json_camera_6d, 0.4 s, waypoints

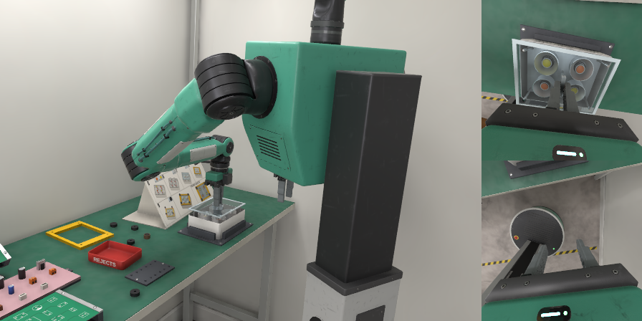R 147 117 1434, -6 97 24, 49 -19 85, 56. L -82 150 1559, -6 97 24, 49 -18 85, 7. Base. Camera 635, 6 -97 -24
{"right": {"position": [0.147, 0.117, 1.434], "rotation": [-0.871, -0.169, 0.461, 0.487, -0.185, 0.853], "gripper": 0.056}, "left": {"position": [-0.082, 0.150, 1.559], "rotation": [-0.869, -0.166, 0.466, 0.492, -0.179, 0.852], "gripper": 0.007}, "base": [0.000, 0.000, 0.000]}

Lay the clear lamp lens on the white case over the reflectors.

{"right": {"position": [0.147, 0.117, 1.434], "rotation": [-0.871, -0.171, 0.460, 0.487, -0.186, 0.853], "gripper": 0.056}, "left": {"position": [-0.083, 0.161, 1.562], "rotation": [-0.869, -0.167, 0.466, 0.491, -0.179, 0.852], "gripper": 0.000}, "base": [0.000, 0.000, -0.001]}
